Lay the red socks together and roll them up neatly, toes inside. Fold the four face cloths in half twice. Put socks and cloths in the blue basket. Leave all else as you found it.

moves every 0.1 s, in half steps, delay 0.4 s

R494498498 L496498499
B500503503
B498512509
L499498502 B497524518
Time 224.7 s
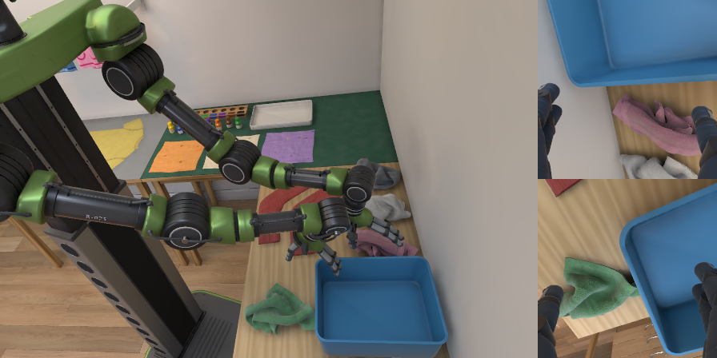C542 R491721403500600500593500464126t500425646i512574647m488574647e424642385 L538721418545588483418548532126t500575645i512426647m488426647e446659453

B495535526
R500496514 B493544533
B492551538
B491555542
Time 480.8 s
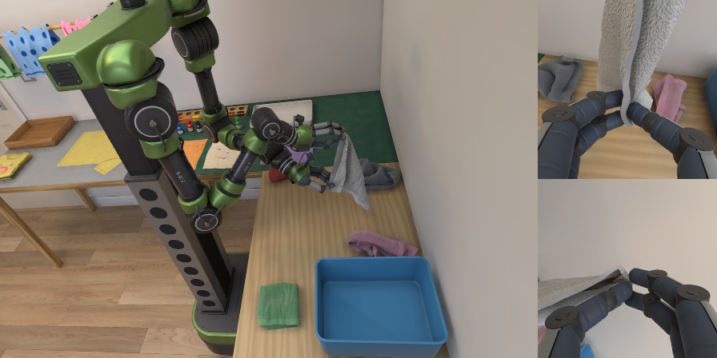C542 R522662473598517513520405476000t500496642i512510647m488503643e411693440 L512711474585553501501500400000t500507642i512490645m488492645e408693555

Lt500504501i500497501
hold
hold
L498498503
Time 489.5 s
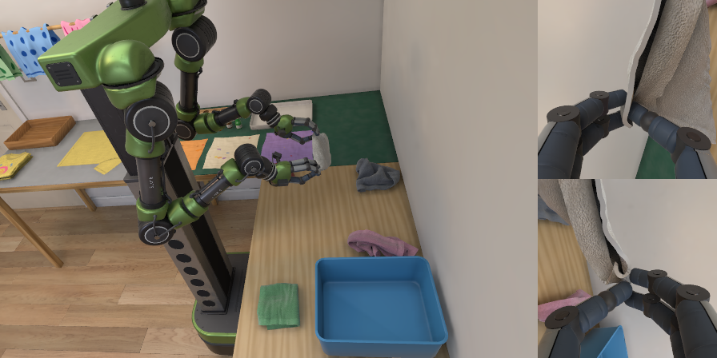C542 R500691469594527523530405489000t500496642i512510647m488503643e377688428 L504692523593528476469594489000t500507643i512492646m488494645e378686557

hold
hold
hold
hold
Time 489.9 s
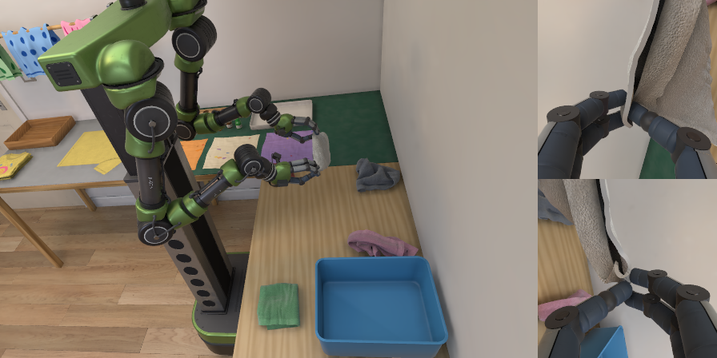C542 R500692469594527523530405490000t500496642i512510647m488503643e376688427 L504692523593528476469595490000t500507643i512492646m488494645e378686556

L510498492503500507500t500491496i500509496m500507497
L522498486504500515500t500494497i500506497m500504498
L535508481506500523500t500496499i500504498m500502499
L543522481508500530500t500498500i500503499m500501500
L534542487509500533500t500499500i500502499
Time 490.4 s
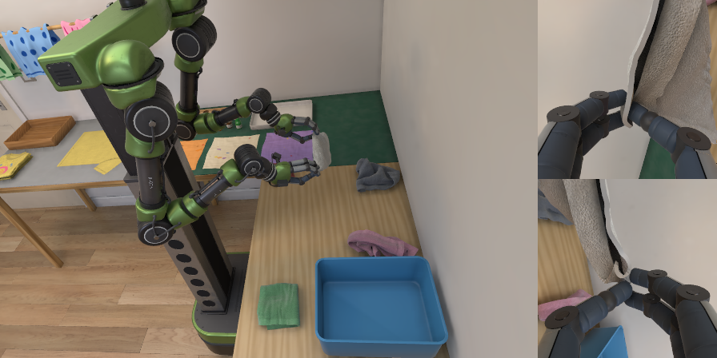C542 R500692469594527523530405490000t500496642i512510647m488503643e376688427 L504692523593528476469595490000t500507643i512492646m488494645e378686556

L513548495508500530500m500501500
R497500500 L474512506503500507500t500499500i500502499
L445466516495500482500t500500501i500501500m500500501
L447450519491500464500
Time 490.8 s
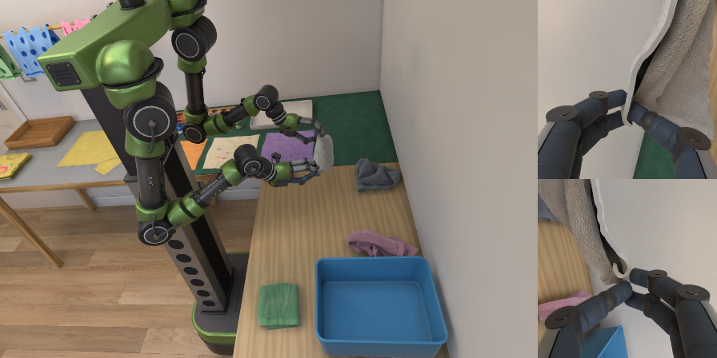C542 R500692469594527523530405490000t500496642i512510647m488503643e376688427 L509694520589539477458590493000t500507644i512492646m488493645e391690554

L467462519490500459500
L489482512492500470500
Li500502499m500502499
hold
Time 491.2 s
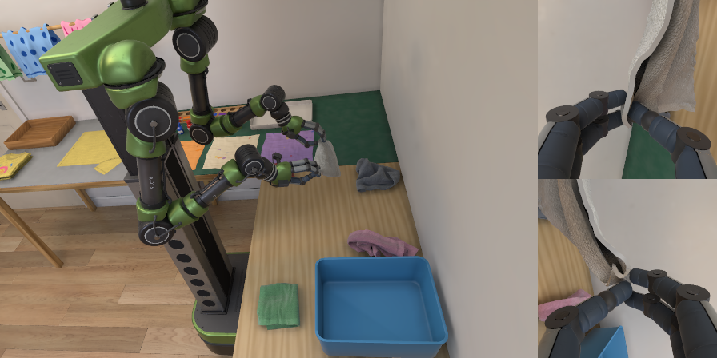C542 R500692469593527523530405490000t500496642i512510647m488503643e376688427 L508697520586546478452587495000t500508645i512492646m488492646e392691554

L502500501500500497500
Li500502500
Lm500501500
hold
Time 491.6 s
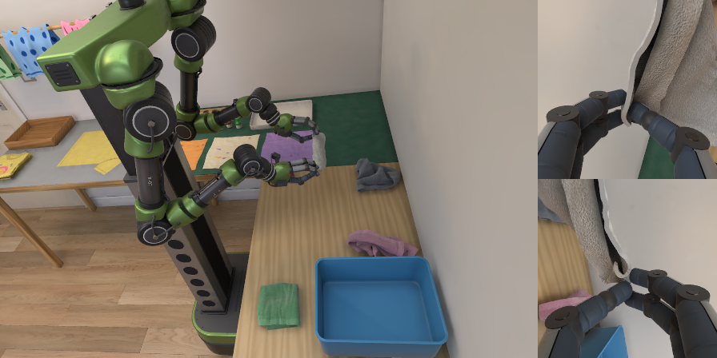C542 R499692469594527523530405490000t500496642i512510647m488503643e376688427 L504692523593529476468594490000t500509645i512492646m488492647e378686556

hold
Lt500498499
hold
hold
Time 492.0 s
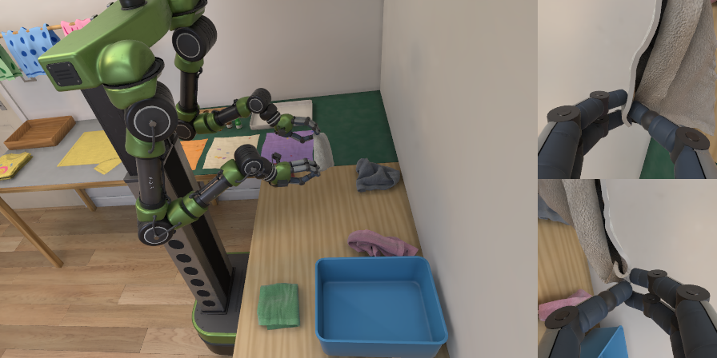C542 R500692469594527523530405490000t500496642i512510647m488503643e376688427 L504692523593527476469595490000t500509646i512492646m488493646e377686557

hold
hold
hold
hold
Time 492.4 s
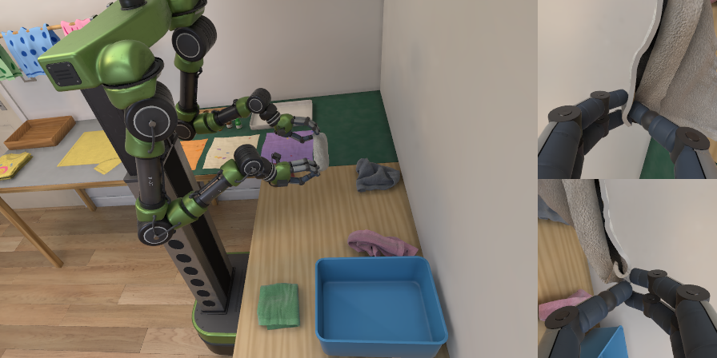C542 R500692469594527523530405490000t500496642i512510647m488503643e376688427 L504692523593527476470595490000t500509645i512492647m488493647e377686557

hold
hold
hold
L498500499
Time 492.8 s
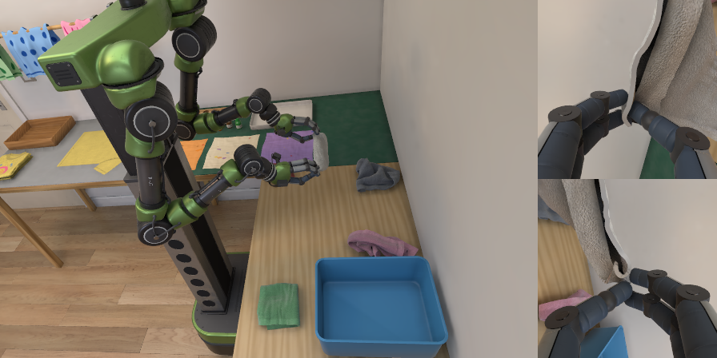C542 R500692469594527523530405490000t500496642i512510647m488503643e376688427 L504692523593527476470595490000t500509645i512492647m488493647e377686557

hold
hold
hold
hold
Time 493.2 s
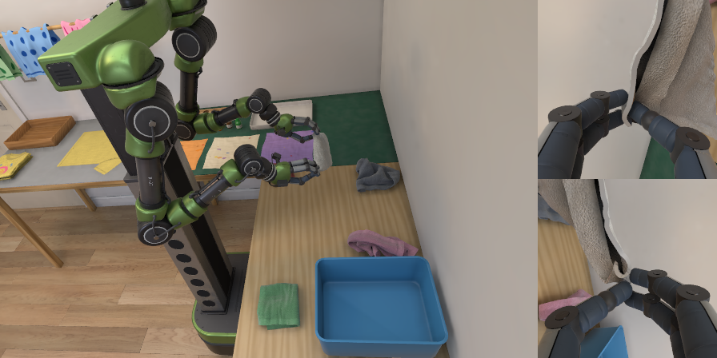C542 R500692469594527523530405490000t500496642i512510647m488503643e376688427 L504692523593527476470595490000t500509645i512492647m488493647e377686557

R501496498 L501506496495500504500
R502490497 L503516492490500510500
R505486496500502500500 L505524489485502514500
R505486496 L506530487483502517500
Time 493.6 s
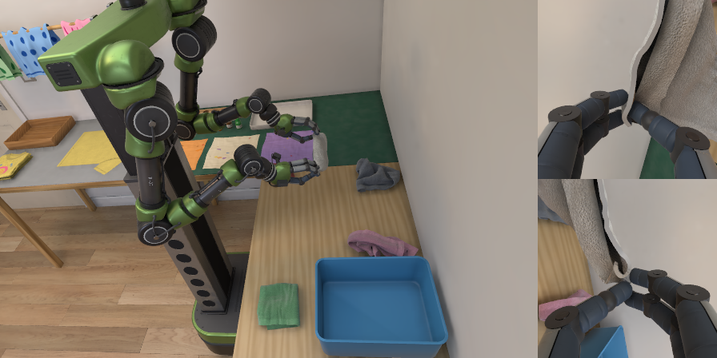C542 R500692469594527523530405490000t500496642i512510647m488503643e376688427 L504692523593527476470595490000t500509645i512492647m488493647e377686557

R507484497 L506532485480502518500
R507484497501502498500 L505536482479502520500
R507482500 L505536479478502521500
R507482500 L506540477477502523500
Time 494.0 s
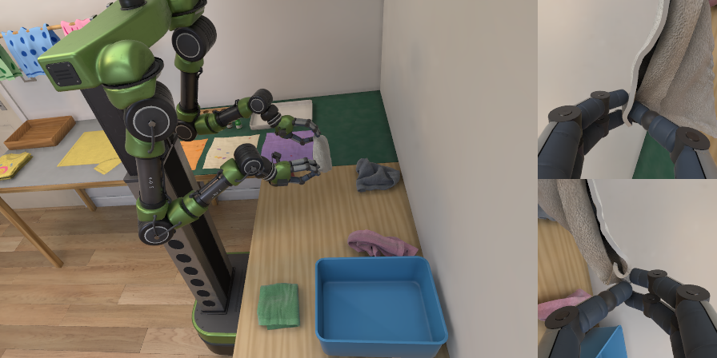C542 R500691469594527522530405490000t500496642i512510647m488503643e377688428 L504694522592530474465593486000t500509645i512492647m488493647e379686556

R509482501 L508540474474502523500
R509482501500502500500 L508542471473502525500
R509482504 L509540470472504527500
R508482506500502497500 L507540469472504527500
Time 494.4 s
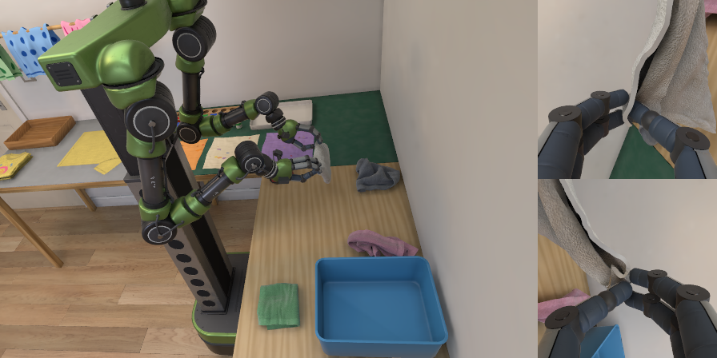C542 R502688468594527521530405489000t500496642i512510647m488503643e379689429 L506701519587537469455586475000t500509645i512493647m488493647e383688553

R510484507 L508540467472502527500
R510486507501502498500 L507540466472502527500
R509486508501502498500 L505538465472502527500
R509488508 L505536465473502525500
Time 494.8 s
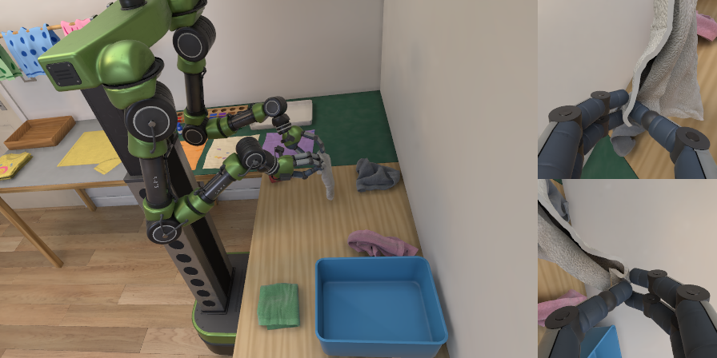C542 R503685468594527521529405488000t500496642i512510647m488503643e382690430 L507708513581544462442573463000t500509645i512493646m488493647e389690551

R509490511 L505534465473502525500
R509490511501502498500 L508532464474502523500
R508492510 L507530466475502522500
R508492510 L506528467476502520500
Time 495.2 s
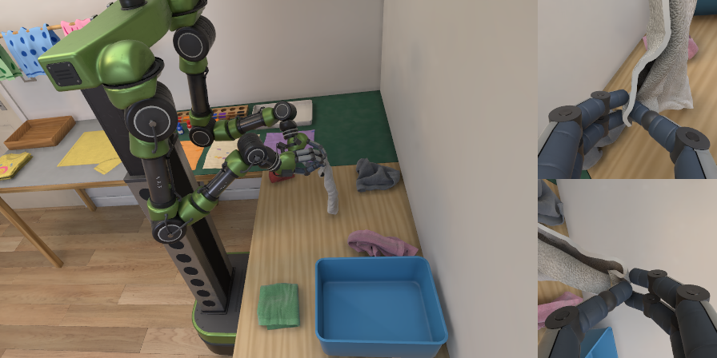C542 R505682470595525520528405488000t500496642i512510647m488503643e385691430 L508715507573549452432555452000t500509645i512493646m488493647e395692550

R506494512 L503524468478502521500
R506494512498502499500 L503522471479502520500
R505496511 L502518472481502516500
R503498509 L502516477485502514500
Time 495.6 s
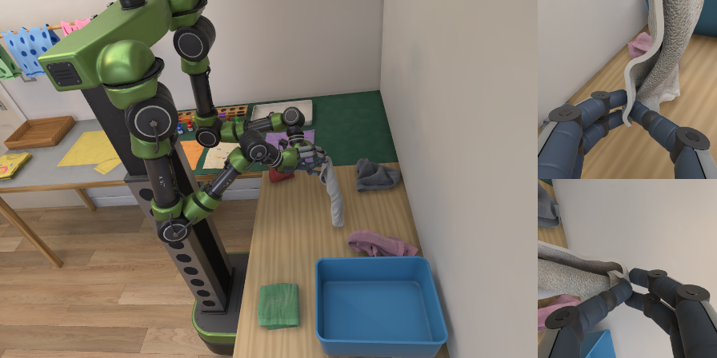C542 R507681471595525519527405487000t500496642i512510647m488503643e389692431 L510721501565551444424537446000t500509645i512493646m488493647e401693549

L500508486t500503500i500496500m500497500
Lt500512500i500488500m500488500
Lt500517500i500483500m500483500
L498498499498500499500t500515500i500485500m500485500
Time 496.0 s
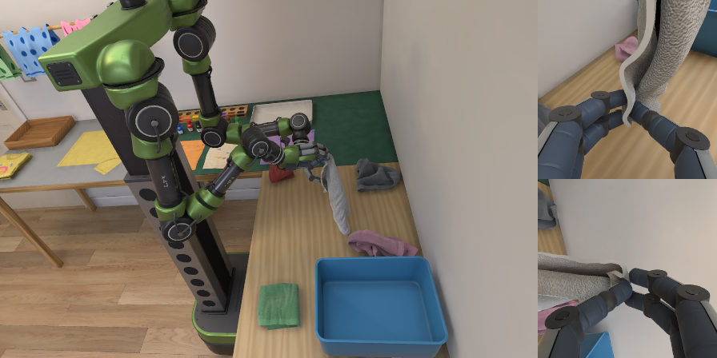C542 R509680473595524518527404488000t500496642i512510647m488503643e391692432 L511726495558551437420520443000t500509645i512493646m488493647e406693549

L498500499
hold
Lt500501500
hold
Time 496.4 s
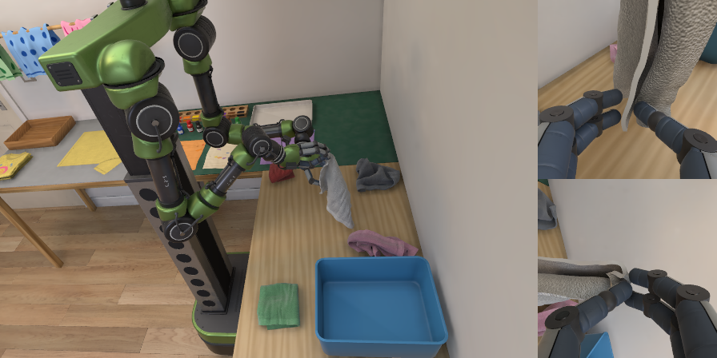C542 R509680474595525518527404488000t500496642i512510647m488503643e392692432 L511727493556551434419515443017t500518645i512484646m488484647e408693549

hold
L497498500
L495496504
L493494507
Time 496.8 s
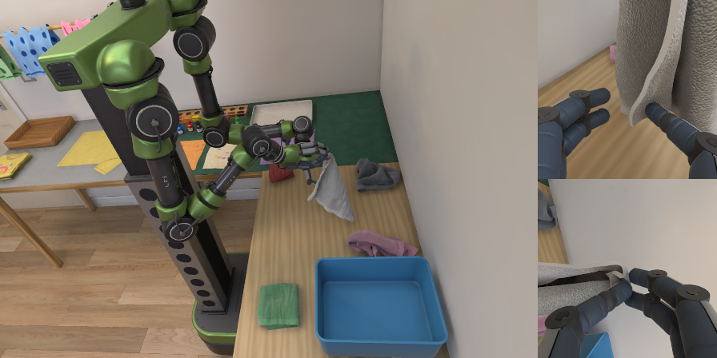C542 R509680474595525518527404488000t500496642i512510647m488503643e392692432 L511727493556550434419515443035t500527645i512475646m488475647e408693549

L486488512
L482484519
L475478526
L470474533
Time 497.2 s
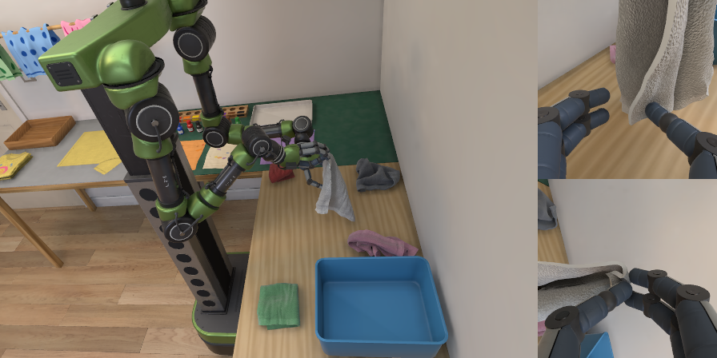C542 R509680474595525518527404488000t500496642i512510647m488503643e392692432 L511727494556550434420515443035t500527645i512474646m488475647e407693549

L465470536
L465470539
L473478528
hold
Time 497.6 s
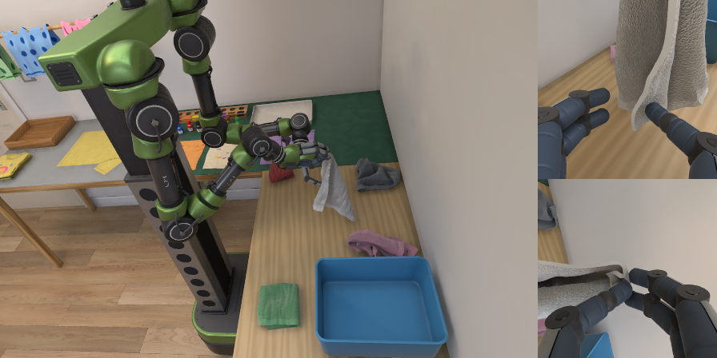C542 R509680474595525518527404488000t500496642i512510647m488503643e392692432 L508725496556550434420515443035t500527645i512474646m488475647e405693549

hold
hold
hold
hold
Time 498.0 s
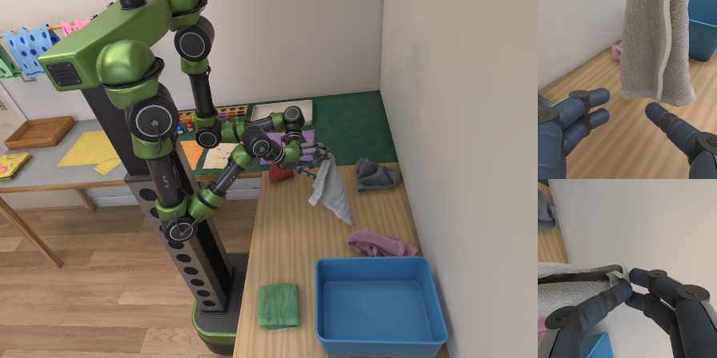C542 R509680474595524518527404488000t500496642i512510647m488503643e392692432 L503720503556550434420515443035t500527645i512474646m488475647e399692548

hold
hold
hold
hold
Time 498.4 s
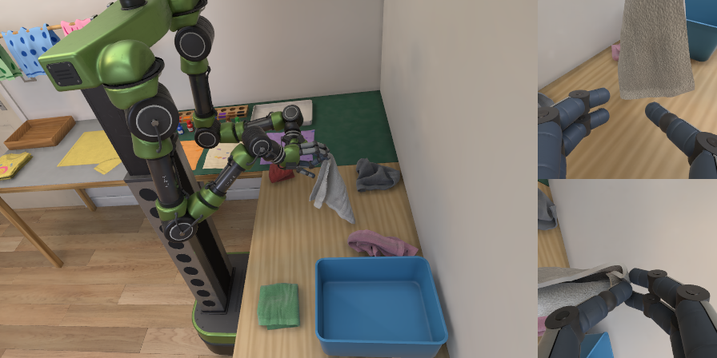C542 R509680474595525518527404488000t500496642i512510647m488503643e392692432 L502720503556550434420515443035t500527645i512474646m488475647e399692548

hold
hold
hold
hold
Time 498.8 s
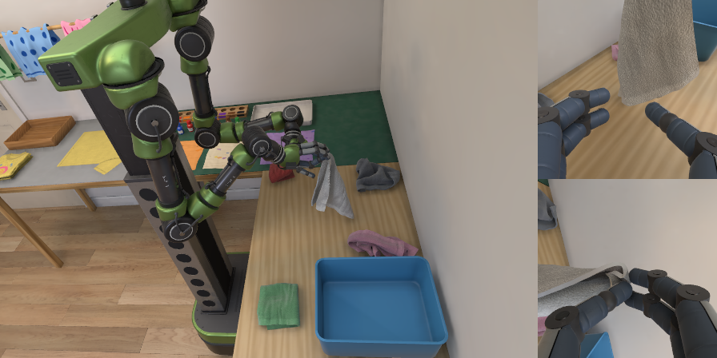C542 R509680474595524518527404488000t500496642i512510647m488503643e392692432 L502720503556550434420515443035t500527645i512474646m488475647e399692548

hold
hold
hold
hold
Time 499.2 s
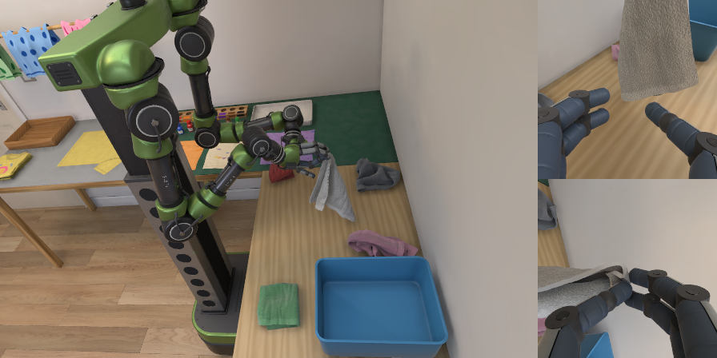C542 R509680474595524518527404488000t500496642i512510647m488503643e392692432 L502720503556550434420515443035t500527645i512474646m488475647e399692548

hold
hold
hold
hold
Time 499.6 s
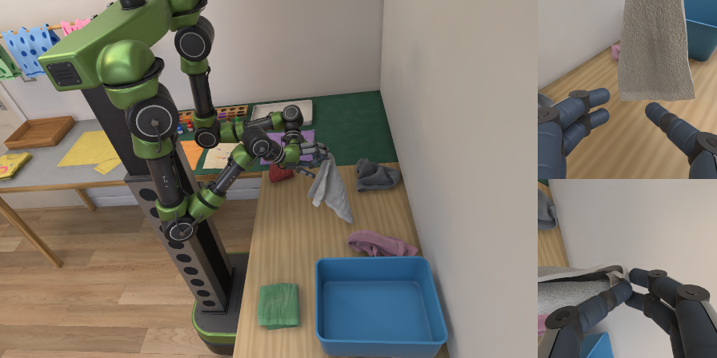C542 R509680474595524518527404488000t500496642i512510647m488503643e392692432 L502720503556550434420515443035t500527645i512474646m488475647e399692548

hold
hold
hold
hold
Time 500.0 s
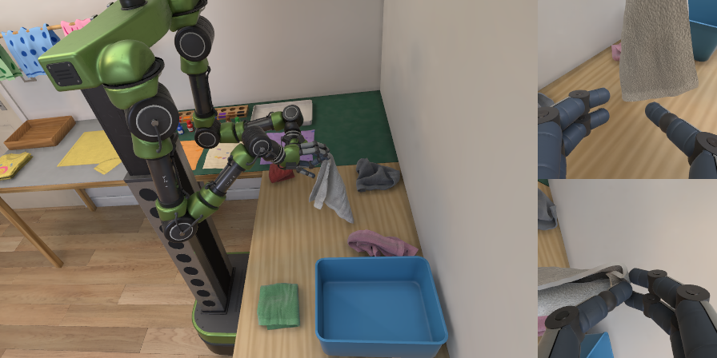C542 R509680474595524518527404488000t500496642i512510647m488503643e392692432 L502720503556550434420515443035t500527645i512474646m488475647e399692548

hold
hold
hold
hold
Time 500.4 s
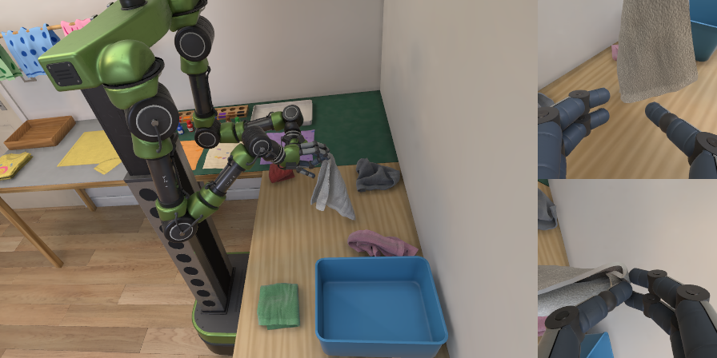C542 R509680474595525518527404488000t500496642i512510647m488503643e392692432 L502720503556550434420515443035t500527645i512474646m488475647e399692548

hold
hold
hold
hold
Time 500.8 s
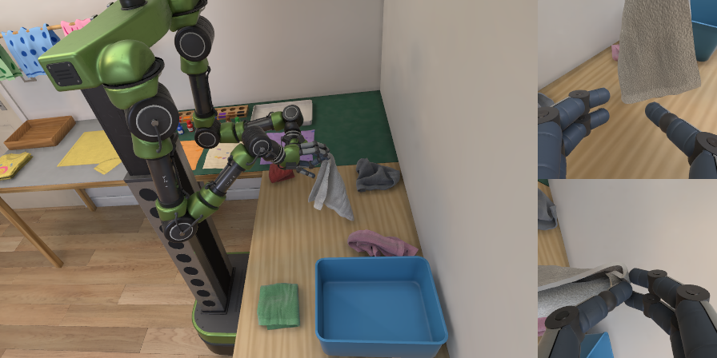C542 R509680474595524518527404488000t500496642i512510647m488503643e392692432 L502720503556550434420515443035t500527645i512474646m488475647e399692548

hold
hold
hold
hold
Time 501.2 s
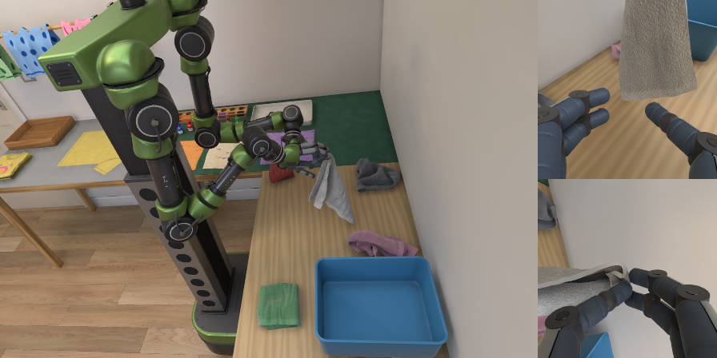C542 R509680474595524518527404488000t500496642i512510647m488503643e392692432 L502720503556550434420515443035t500527645i512474646m488475647e399692548

hold
hold
hold
hold
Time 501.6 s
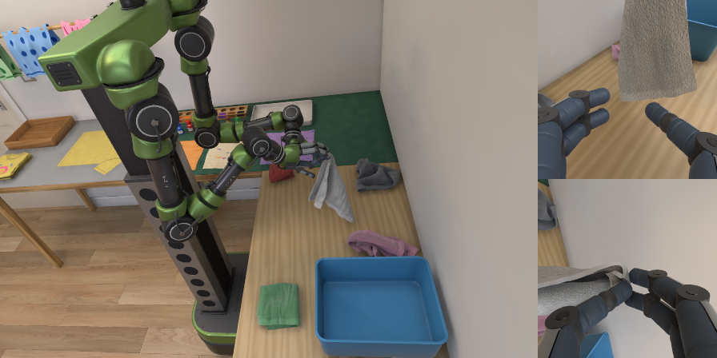C542 R509680474595524518527404488000t500496642i512510647m488503643e392692432 L502720503556550434420515443035t500527645i512474646m488475647e399692548

hold
hold
hold
hold
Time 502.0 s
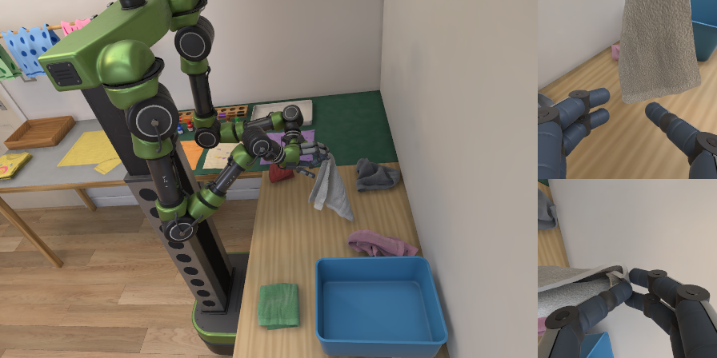C542 R509680474595524518527404488000t500496642i512510647m488503643e392692432 L502720503556550434420515443035t500527645i512474646m488475647e399692548

hold
hold
hold
hold
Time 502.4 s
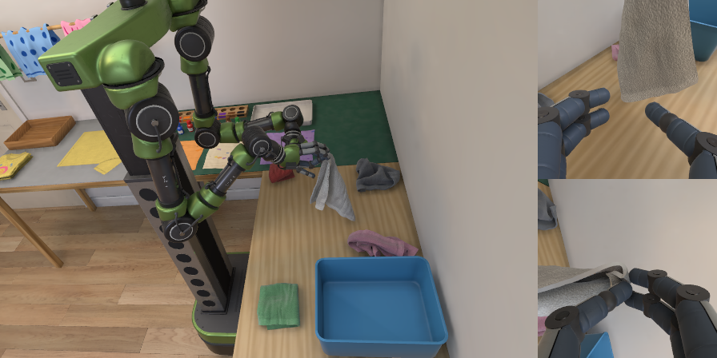C542 R509680474595524518527404488000t500496642i512510647m488503643e392692432 L502720503556550434420515443035t500527645i512474646m488475647e399692548

hold
R503498502501506498500 L491500499499494502500
R508498506501514498500 L483504496497486500500t500499500m500501500
R511498508500518500500 L479506492496480502500i500501500
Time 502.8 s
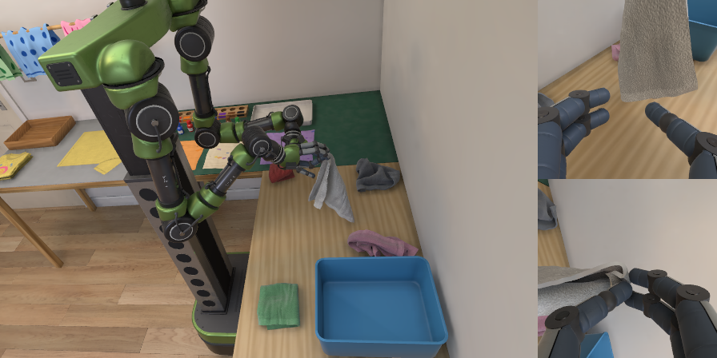C542 R509680474595524518527404488000t500496642i512510647m488503643e392692432 L502720503556550434420515443035t500527645i512474646m488475647e399692548

R511498508500520500500 L476506493496478502500
R511498508500520500500 L477504491496478502500
R510500507500520500500 L477504491497478500500
R510500507500520500500 L480506491497478500500
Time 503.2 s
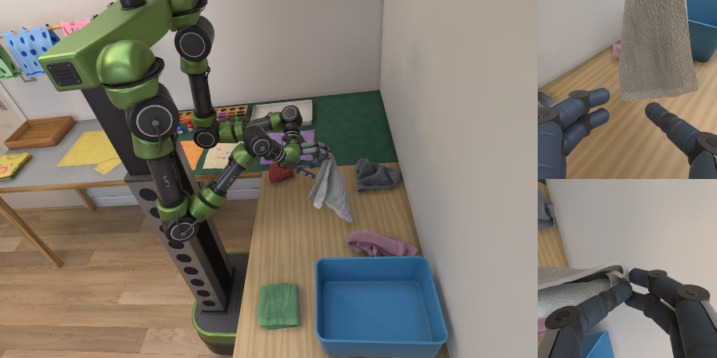C542 R510680474596524515526404486000t500496642i512510647m488503643e393693432 L501720503558550436421514440035t500527645i512474646m488475647e397692548

R510500507500520500500 L480506491496478502500
R510498507500520500500 L482506490496480502500
R508498506500520500500 L484506489494480501500m500501500
R508498506500520500500 L486506488494478501500t500499500i500501500
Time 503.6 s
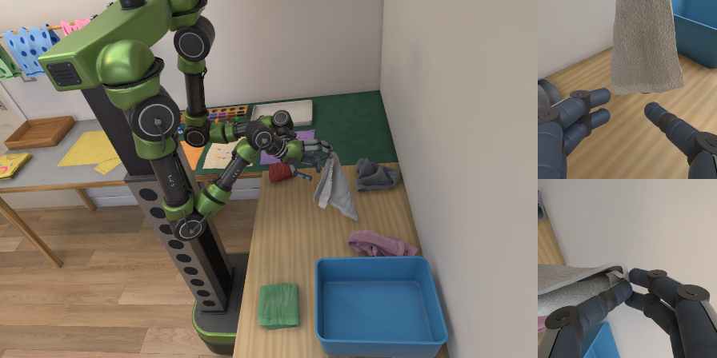C542 R512680475597524503524404484000t500496642i512510647m488503643e398693433 L498721501566549443430512430033t500526645i512475646m488476647e388690549

R508498506500520500500 L488506489496478502500
R507500505500520500500 L491504489497480500500
R505498503500520500500 L492506487497482500500
R505500503500520500500 L493506485496482499500
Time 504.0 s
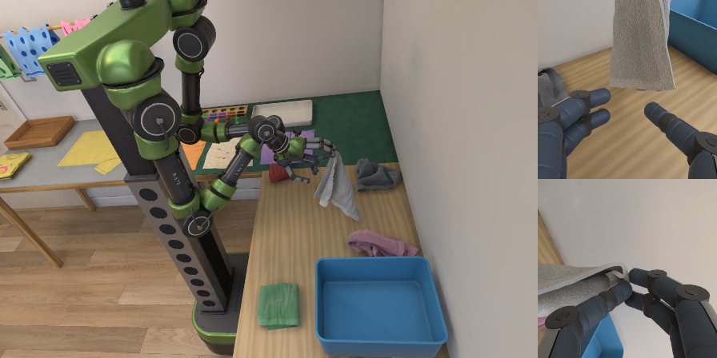C542 R514680476597524491522404481000t500496642i512510647m488503643e403694436 L495722500572549451439509421033t500526645i512475646m488476647e381687552

R505498503501520498500 L493506485496482499500
R504500505501520498500 L492506487497482500500t500499500i500501500
R502498504500520500500 L493506485497484500500
R500498503500520500500 L493506485497484500500
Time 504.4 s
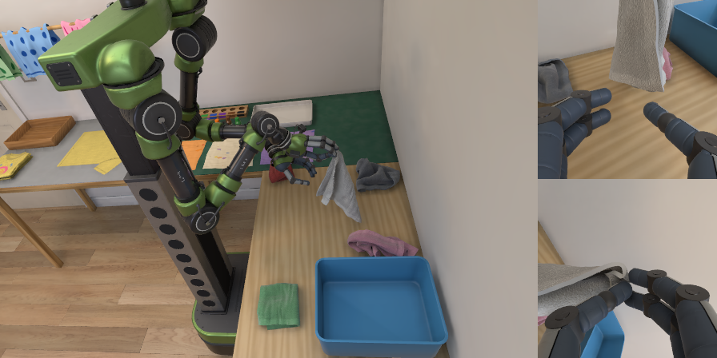C542 R516680477594524478519404478000t500496642i512510647m488503643e409694440 L494723498578548460451507413032t500525645i512476646m488476647e377685559

R499498502500520500500 L494506484496482499500
R500502500 L494506484496482499500m500501500
R498504499 L493506483496482499500
R498508499 L494506484497482500500t500499500i500501500
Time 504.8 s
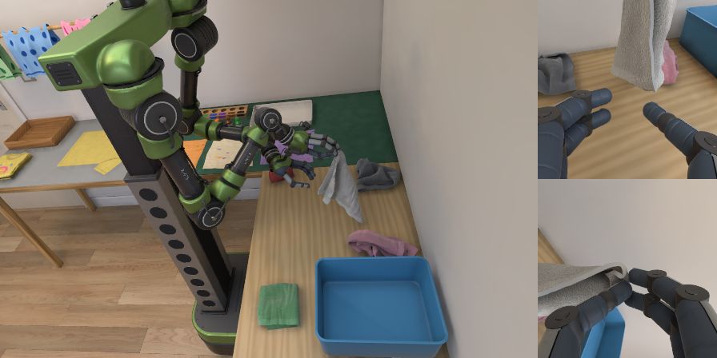C542 R517680477592524468517404476000t500496642i512509646m488503643e412693443 L493724496581548467459505409031t500524645i512477646m488476647e377684564

R498510499 L494504481497482500500t500501500i500499500
R498512499 L495506482497482500500t500499500i500501500m500501500
R498514499 L495504482496484499500
L498500486496490499500t500499500
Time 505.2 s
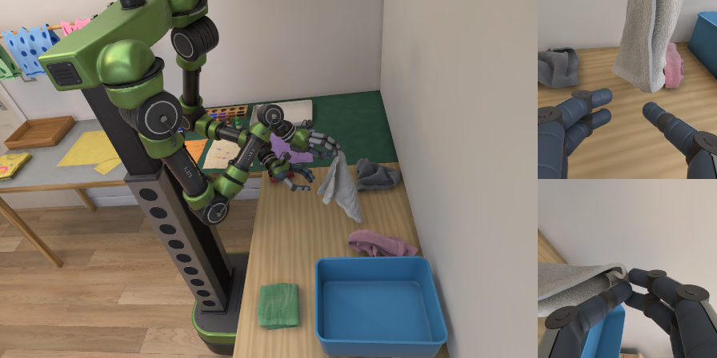C542 R517681478588524460514404475000t500496642i512509646m488503643e414693445 L492726493585547475471503404030t500524645i512477646m488477647e381684572

hold
hold
hold
hold
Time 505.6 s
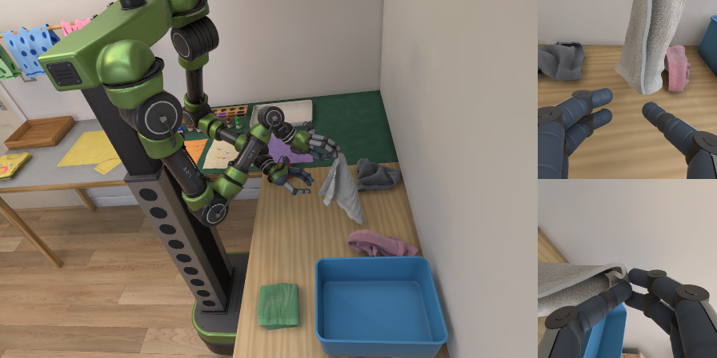C542 R517683477588524460514404475000t500496642i512509646m488503643e414693445 L492727491586547483480501402029t500523645i512477646m488478647e385685575

hold
L506502495
L512504489t500499500m500501500
L518506488t500498500i500502500m500502500
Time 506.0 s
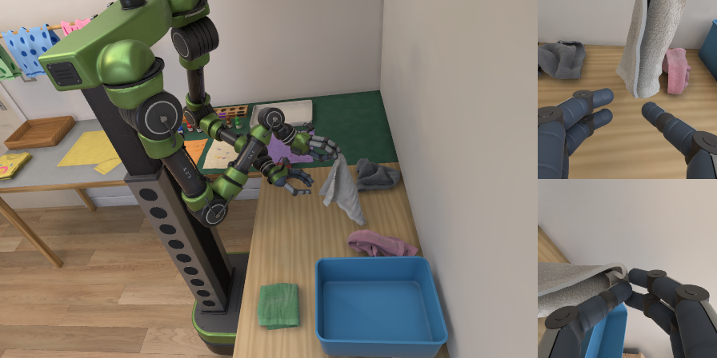C542 R517683477588524460514404475000t500496642i512509646m488503643e413693444 L492727490587547484482500402028t500523645i512478646m488478647e387685576

L519506487t500499500i500501500m500501500
L520506489t500498500i500502500m500502500
L518506491i500501500m500501500
L517506493
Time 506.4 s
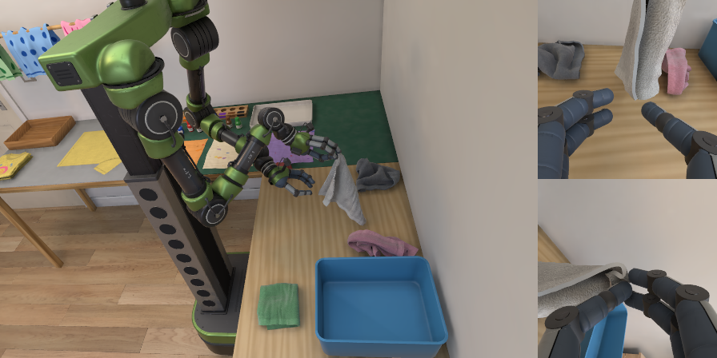C542 R517683478588524460515404475000t500496642i512509646m488503643e413693444 L493727489587547484482500402027t500523645i512478646m488478647e387685575

L516506491
L515508493t500499500m500501500
L513506495t500498500i500502500m500503500
L515506496t500499500i500501500m500501500
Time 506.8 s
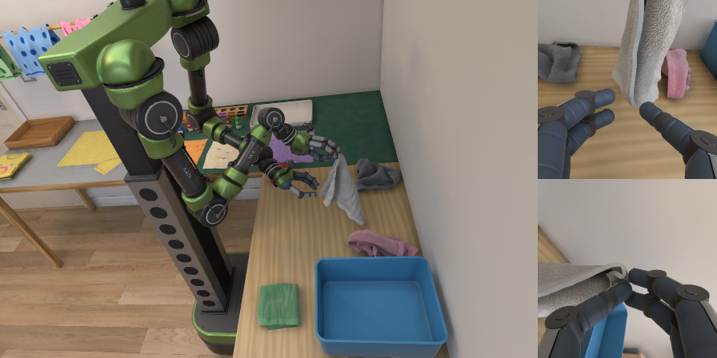C542 R517683477588524460515404475000t500496642i512509646m488503643e413693444 L497729487587547484482500402024t500521645i512480646m488480646e389687572

L512508496t500499500m500501500
L512508496
L511506498t500499500m500501500
Li500502500
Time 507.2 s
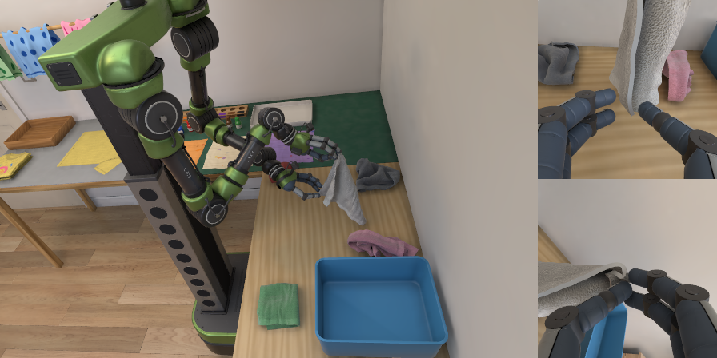C542 R517683477588524460515404475000t500496642i512509646m488503643e413693444 L500730486587547484482500402021t500519645i512481646m488482646e391688569

L503502500i500501500
Lt500499500m500501500
hold
Lt500501500i500501500
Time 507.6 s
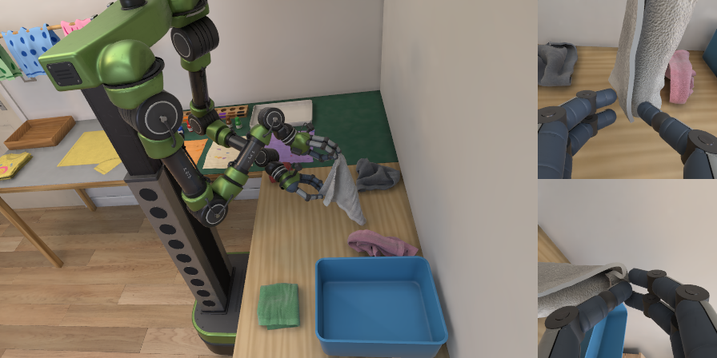C542 R517683477588524460515404475000t500496642i512509646m488503643e413693444 L503731486587547484482500402020t500518645i512481646m488482646e392689567

Lt500498500i500503500m500502500
L498496499i500501500
L499496502t500493498i500504499m500505499
L499494502t500499500i500501500m500501500
L500496503t500497499i500503499m500503499
L499496502t500500501i500501501m500502501
L499496502t500497501i500503501m500503501
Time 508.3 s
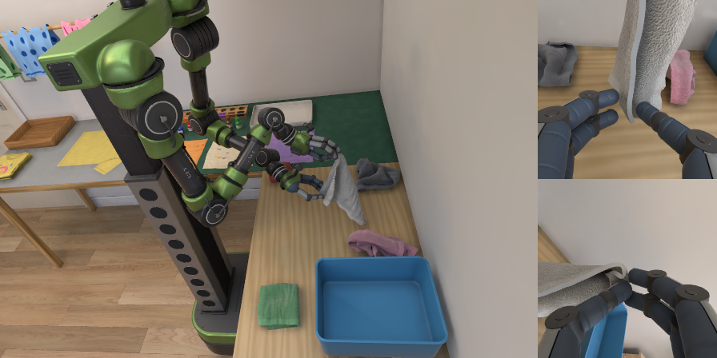C542 R517683477588524460515404475000t500496642i512509646m488503643e413693444 L503732486587547484482500402016t500517645i512484646m488484646e393689566

Lt500498501i500503501
Lt500499500i500501500m500501500
Lt500493497i500506498m500507497
Lt500497500i500504500m500504500
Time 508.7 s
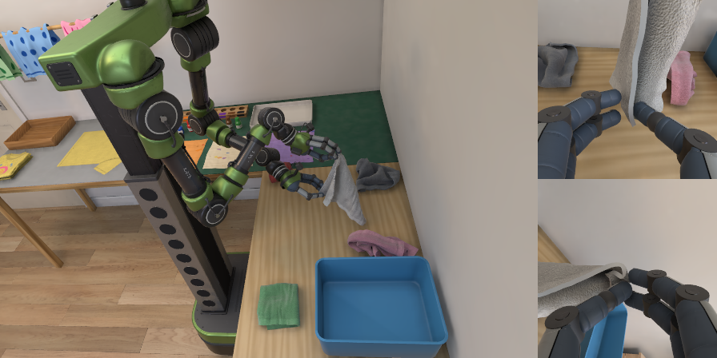C542 R517683477588524460515404475000t500496642i512509646m488503643e413693444 L503731486587547484482500402010t500513644i512486646m488487646e392689566

Lt500497501i500504500m500504500
Lt500498502i500503501m500503501
Lt500496500i500505500m500505500
Lt500494500i500505500m500506500
